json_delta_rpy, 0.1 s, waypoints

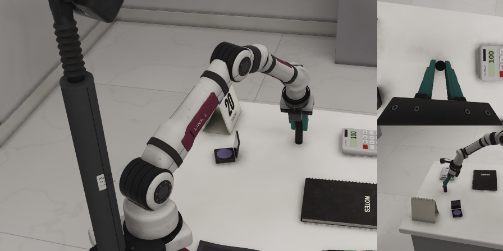R 269 -543 56, 32 -31 -89, -70 -72 0, 20. Camera -878 290 1053, 75 -33 -57, -45 -89 -8

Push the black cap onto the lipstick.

{"arm": {"position": {"x": -1.8, "y": 0.9, "z": -4.0}, "rotation": {"roll": 0.0, "pitch": 0.0, "yaw": 0.6}, "grip": 0.00}}
